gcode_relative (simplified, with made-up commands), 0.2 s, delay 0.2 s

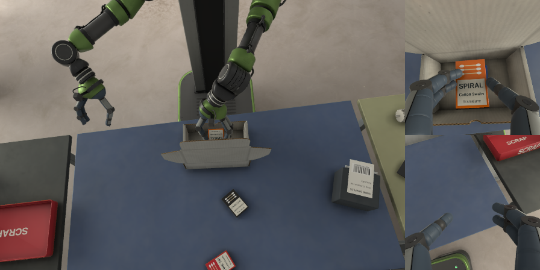R 442 -411 152, 63 -12 -77, -19 -98 0, 67, tips 0 -43 145, 12 42 147, -12 42 146. L 516 0 112, 53 2 -85, -13 -99 -10, 45, tips 0 32 145, 12 -25 146, -12 -35 147. Base. Camera 868 18 1016, -37 -6 -92, 2 100 -8

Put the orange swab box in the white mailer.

T1 G91 G1 X0.0 Y0.0 Z0.0 A0.0 B0.0 C0.0 S67.7
T2 G91 G1 X2.0 Y-0.3 Z-15.6 A0.0 B0.0 C0.0 S29.5
T2 M100 (thumb) 0.0 1.4 0.0
T2 M100 (middle) 0.0 -2.7 0.9
